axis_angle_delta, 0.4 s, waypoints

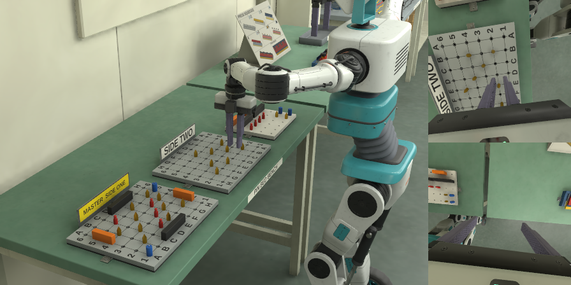R 360 -423 279, 0 0 -100, 0 -100 0, 128. L 364 328 62, 0 1 -100, -100 -5 0, 21. Base. Camera -422 1834 856, 45 -79 -42, -87 -50 -1

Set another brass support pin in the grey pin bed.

right position: 0.0 0.0 0.0
left position: -0.3 -14.8 -0.1; rotation: -0.99 0.08 -0.06 0.4
base: 0.0 0.0 0.0
